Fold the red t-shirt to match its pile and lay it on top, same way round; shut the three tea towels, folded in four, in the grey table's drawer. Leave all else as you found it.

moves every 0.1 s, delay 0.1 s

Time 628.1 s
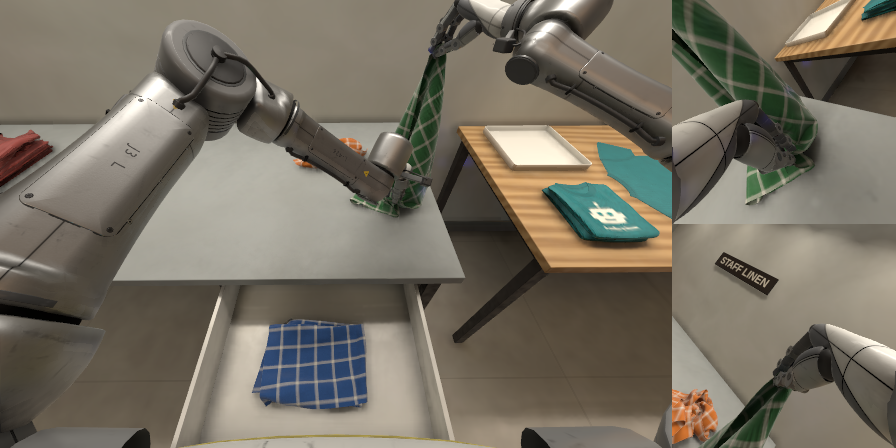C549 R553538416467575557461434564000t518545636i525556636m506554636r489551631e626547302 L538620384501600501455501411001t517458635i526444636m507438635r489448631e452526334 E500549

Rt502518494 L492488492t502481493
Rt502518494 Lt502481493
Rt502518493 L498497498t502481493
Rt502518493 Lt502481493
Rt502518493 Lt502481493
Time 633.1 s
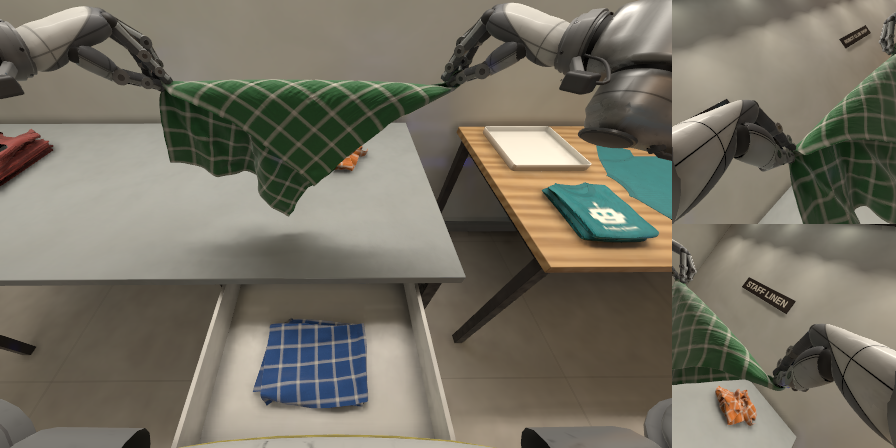C549 R546536368462576552455435561000t518546635i525557636m506555636r489551631e644541275 L419536367535577554459564435000t518454635i527441637m507441633r489448631e346514249 E500549

Rt502518493 Lt501486494
Rt502518494 Lt501486494
Rt502518494 Lt501487495
Rt502518494 Lt501487495
Rt502517493 Lt501487495
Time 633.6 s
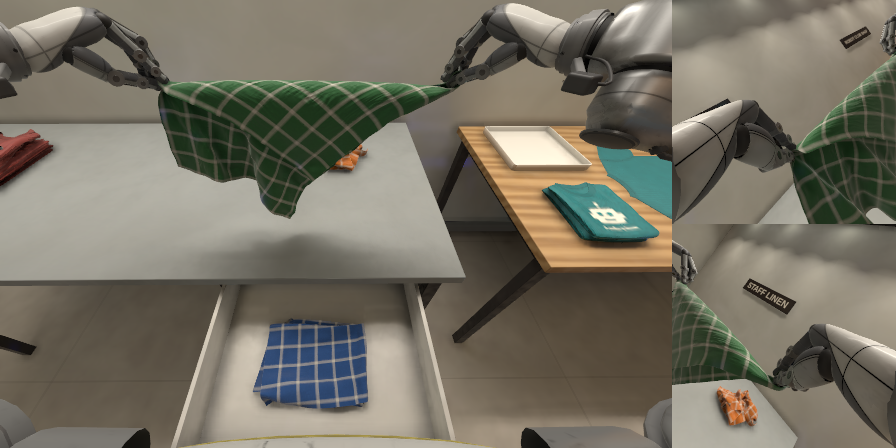C549 R546536368462576552455435561000t518546635i525557636m506555637r489551631e644541274 L419537367535577554459564435000t518453634i527441637m507441633r489448631e346514249 E500549

Rt502517493 Lt501487495
Rt502517493 L499499500t501487495
Rt502518494 Lt501487495
Rt502518494 Lt501487495
Rt502518494 Lt501487495
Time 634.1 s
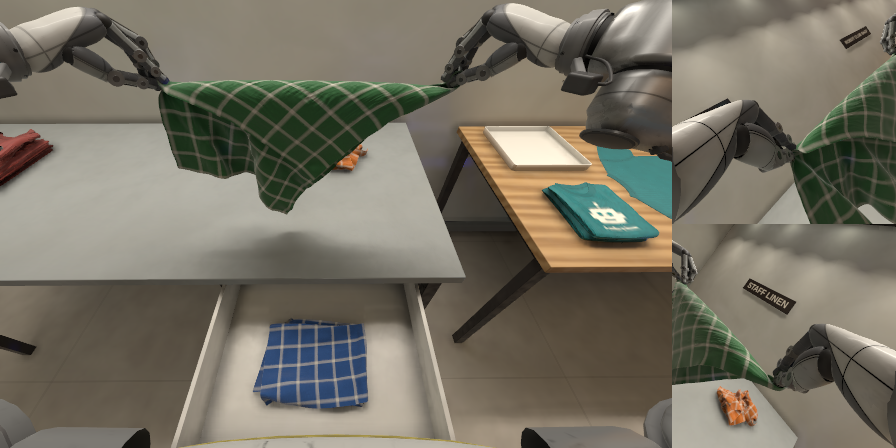C549 R546536368462576552455435561000t518546635i525557636m506555636r489551631e644541274 L418537367535577554459564435000t518453634i527441637m507441633r489448631e346514249 E500549

Rt502517494 Lt501487495
Rt502517493 Lt501487495
Rt502517493 Lt501487495
Rt502517494 Lt501487495
Rt502518494 Lt501487495
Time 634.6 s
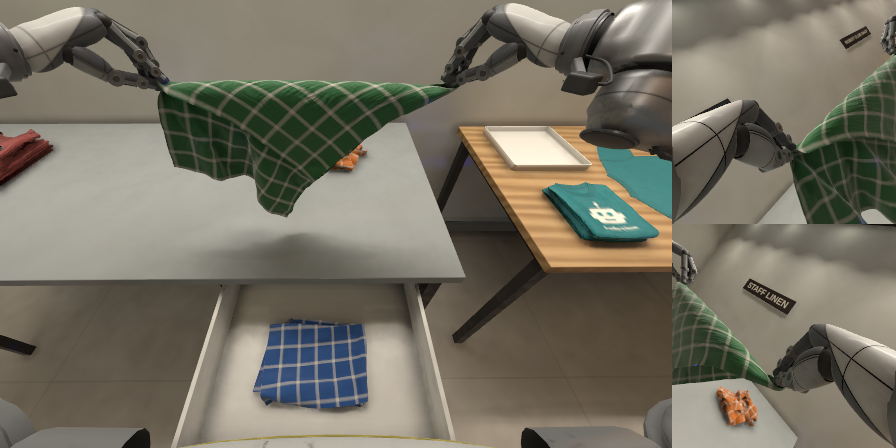C549 R546536368462576552455435561000t518546635i525556636m506555636r489551631e644541274 L418537367535577554459564435000t518453634i527441637m507441633r489448631e346514249 E500549

Rt502518494 Lt501487495
Rt502517494 Lt501487495
Rt502517493 Lt501487495
Rt502517493 Lt501487495
Rt502517494 Lt501487495
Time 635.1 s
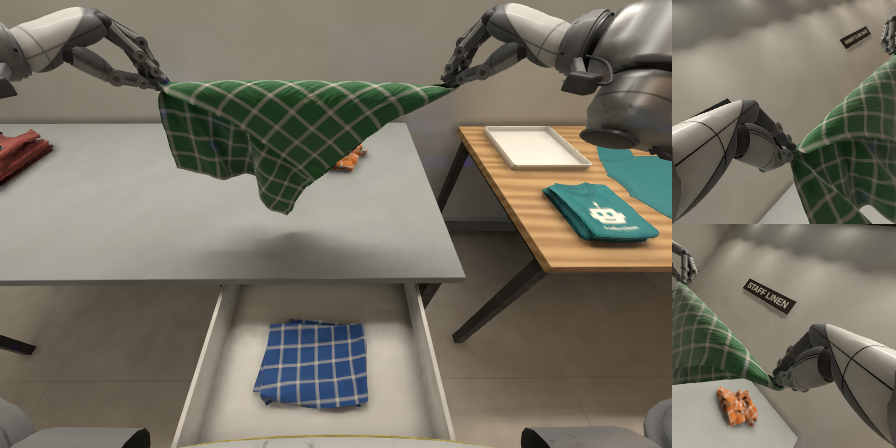C549 R546536368462576552455435561000t518546635i525556636m506555636r489551631e644541274 L418537367535577554459564435000t518453634i527441637m507441633r489448631e346514249 E500549

Rt502518494 Lt501487495
Rt502518494 Lt501487495
Rt502518494 Lt501487495
Rt502517494 Lt501487495
Rt502517493 Lt501487495
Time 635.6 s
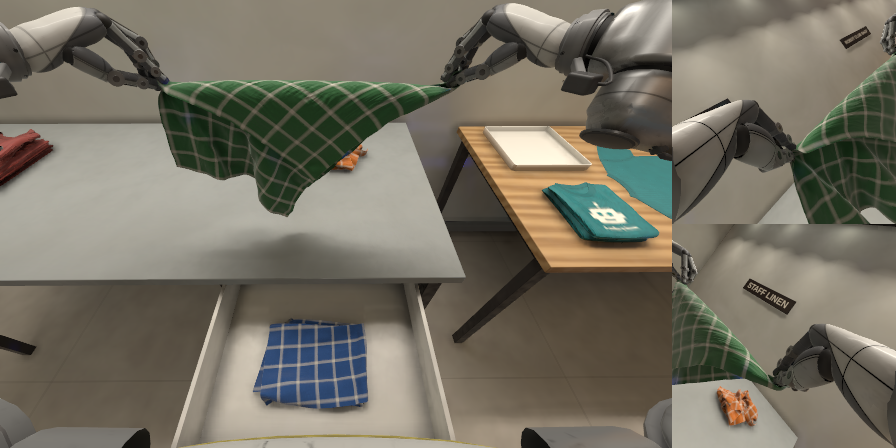C549 R546536368462576552455435561000t518546635i525557636m506555637r489551631e644541274 L418537367535577554459564435000t518453634i527441637m507441633r489448631e346514249 E500549

Rt502517493 Lt501487495
Rt502517493 Lt501487495
Rt502518494 Lt501487495
Rt502518494 Lt501487495
Rt502518494 Lt501487495
Rt502517494 Lt501487495
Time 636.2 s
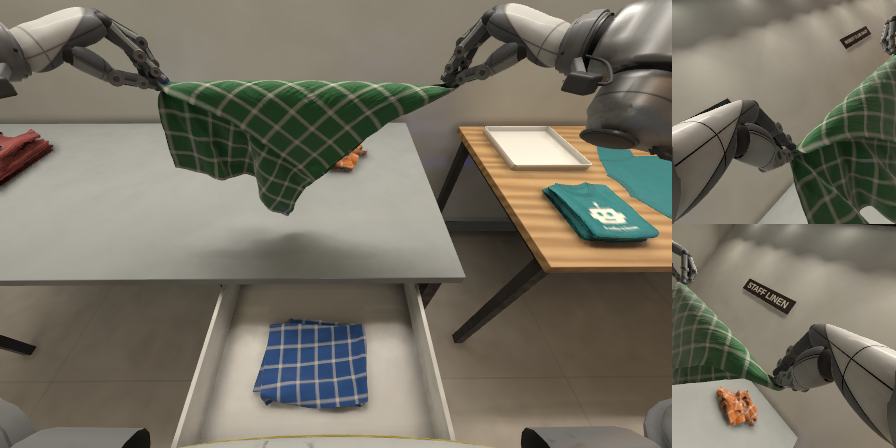C549 R546536368462576552455435561000t518546635i525557636m506555636r489551631e644541274 L418537367535577554459564435000t518453634i527441637m507441633r489448631e346514249 E500549

Rt502517493 Lt501487495
Rt502517493 Lt501487495
Rt502517494 Lt501487495
Rt502518494 Lt501487495
Rt502518494 Lt501487495
Rt502517494 Lt501487495
R501501500t502517493 L500500500t501487495
R499507501t502517493 L501506501t501487495
R498513502499500499500t502517494 L503512502499499501500t501487495
R497518505t502518494 L504518505t501487495
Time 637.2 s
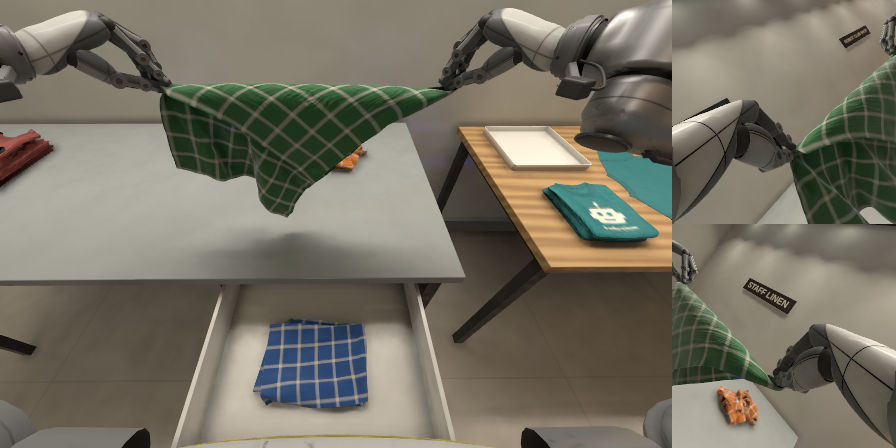C549 R545539369462577552454436562000t518546635i525556636m506555636r489551631e643543276 L419539368534578553459563434000t518453634i527441637m507441633r489448631e346515250 E500549

R497520507499500498500t502518494 L504521507499500501500t501487495
R497522511t502518494 L502523511t501487495
R499521515499500499500t502517493 L501520515499500500500t501487495
R500520519498500499500t502517493 L500520519t501487495
R500518522t502517493 L500518522499500501500t501487495
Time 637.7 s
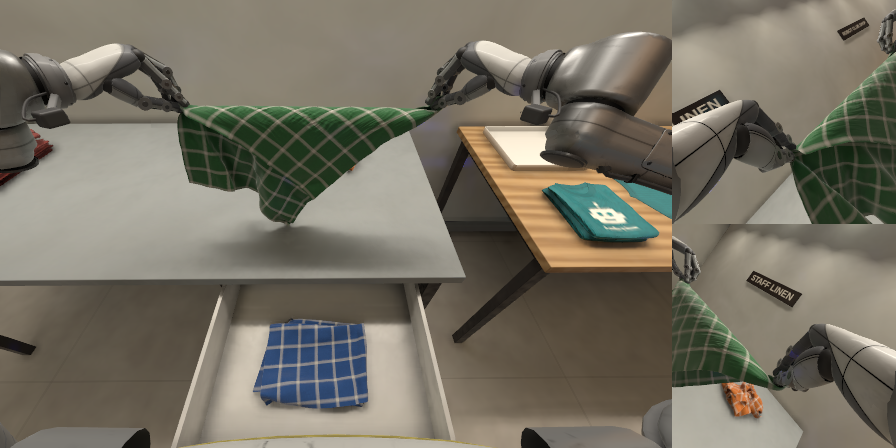C549 R544550376463579550453438563000t518546635i525557636m506555636r489551631e641551281 L420551375533579552458561433000t518453634i527441637m507441633r489448631e345522259 E500549

R500517523499500499500t502518494 L500518523t501487495
R500518522t502518494 L500517523499500501500t501487495
R500518521499501499500t502518494 L500519521t501487495
R501519520499501498500t502517494 L500519520499499501500t501487495
R501519520t502517493 L499520520t501487495
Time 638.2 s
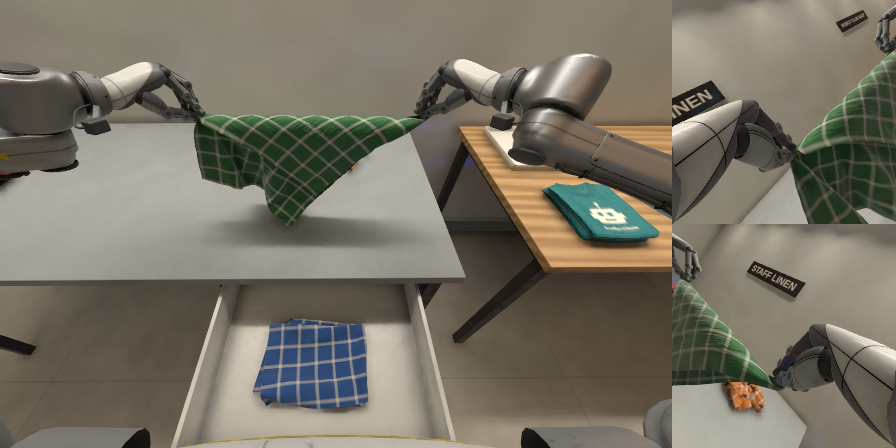C549 R544560387465580548452441565000t518546635i525557636m506555636r489551631e636557288 L420561386532581550456559432000t518453634i527441637m507441633r489448631e347528270 E500549

R500520520500500499500t502517493 L500519521499499501500t501487495
R500520520499500499500t502517494 L500520521t501487495
R500520520t502518494 L500519520499500501500t501487495
R501520520499500499500t502518494 L500520519t501487495
R501520520t502517494 L500519520t501487495
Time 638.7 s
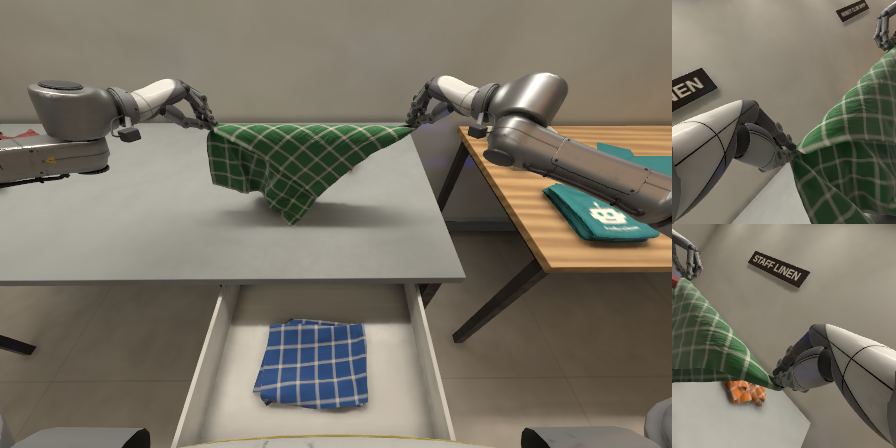C549 R543570397466582546451442566000t518546635i525557636m506555636r489551631e632562293 L419571396531582548455557431000t518453634i527441637m507441633r489448631e349533278 E500549

R500519520499500499500t502517493 L500520520499499501500t501487495
R500519519t502517493 L500520520t501487495
R500519519499501499500t502517494 L500520519499499501500t501487495
R501521519499501498500t502518494 L500521519t501487495
R501521519t502518494 L500520519499499501500t501487495
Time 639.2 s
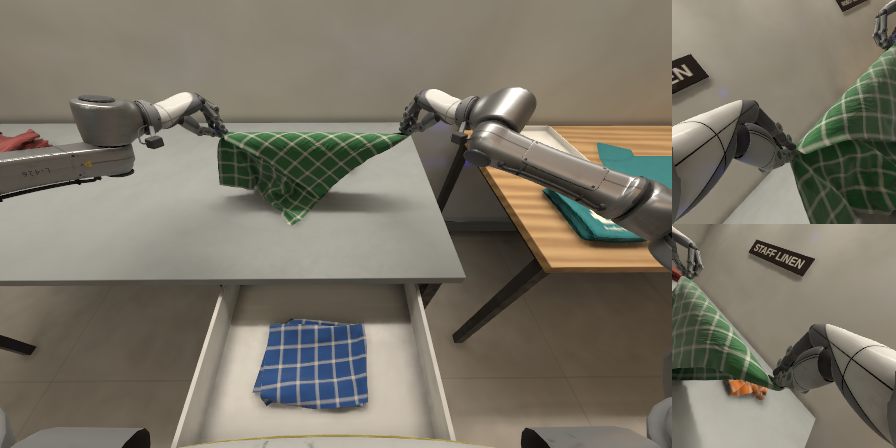C549 R543582409467583544451445567000t518546635i525557636m506555636r489551631e626566300 L419583408530583546455555430000t518453634i527441637m507441633r489448631e354543290 E500549

R500520519500500499500t502517494 L500521519t501487495
R501520519499500499500t502517493 L500520519499500501500t501487495
R501520519t502517493 L500521519t501487495
R501521518500501498500t502517494 L500521519499499501500t501487495e516521521
R500521518499501498500t502517494 L500521518t501487495e516521520
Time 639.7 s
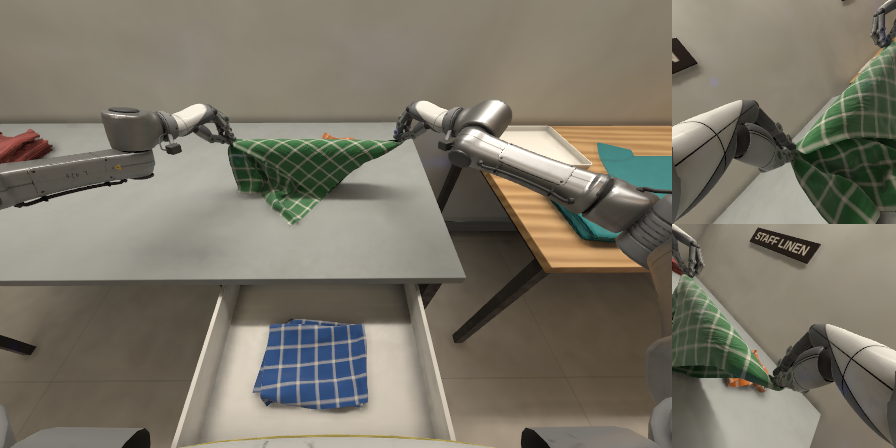C549 R543594419468585543450447568000t518546635i525557636m506555636r489551631e619569306 L418595418529585544454553429000t518453634i527441637m507441633r489448631e360551298 E500549

R501517515t502518494 L500518514499499501500t501487495
R501512510t502517494 L501513510t501487495
R502505505t502517494 L501505505t501487495
R501501501t502517493 Lt501487495
Rt502517494 Lt501487495
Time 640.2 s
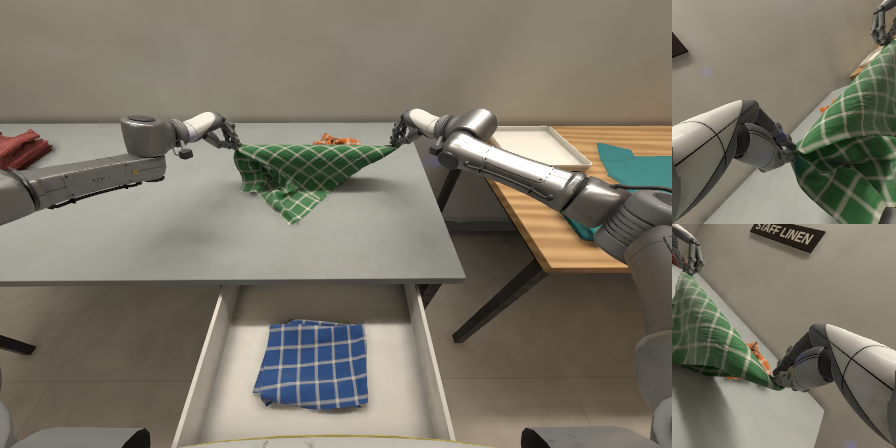C549 R542600424469585542450448569000t518546635i525557636m506555636r489551631e616570309 L418601423528586543454552428000t518453634i527441637m507441633r489448631e364555302 E500549

Rt502517494 Lt501487495
Rt502517494 Lt501487495
Rt502517494 Lt501487495
Rt502517494 Lt501487495
Rt502517494 Lt501487495
Rt502517494 L501502500499500501500t501487495
Rt502517494 L502508501497500502500t501487495
Rt502517494 L505516501494499503500t501487495
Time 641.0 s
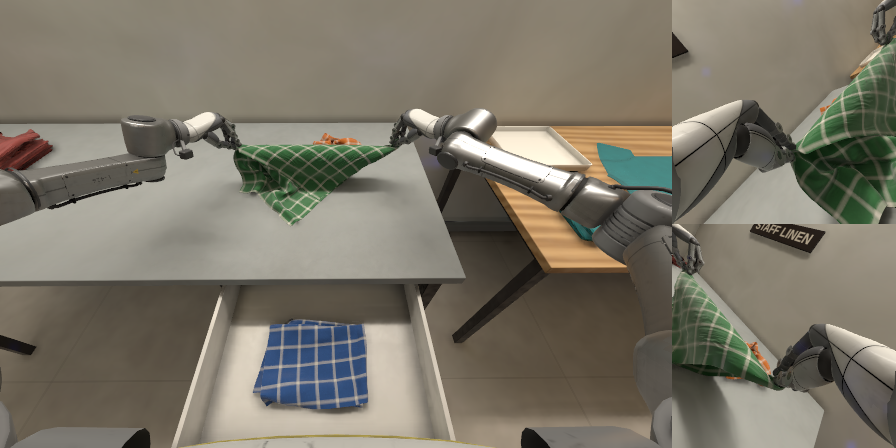C549 R542600424469585542450448569000t518546635i525557636m506555636r489551631e616570309 L418601423528586543454551428000t518453634i527441637m507441633r489448631e364555303 E500549

Rt502517494 L507526501491499505500t501487495
Rt502517494 L509532501490500507500t501487495
Rt502517494 L508534502489500508500t501487495
Rt502517494 L507531501489500507500t501487495
Rt502517494 L505523501491500506500t501487495
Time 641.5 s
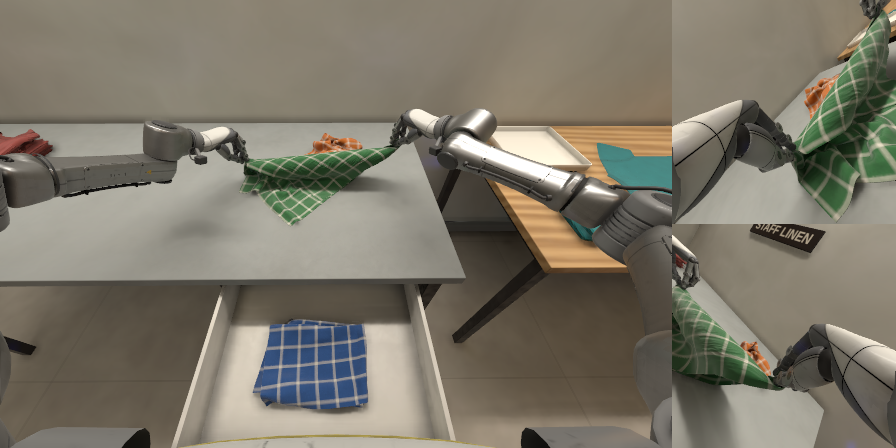C549 R543600424469585542450448569000t518546635i525557636m506555636r489551631e615570309 L421618423518595527449533420000t518453634i527441637m507441633r489448631e374549313 E500549

Rt502517494 L504514500495500505500t501487495
Rt502517494 L501505499498499503500t501487495
Rt502517494 L501501498t501487495
Rt502517494 Lt501487495
Rt502517494 Lt501487495
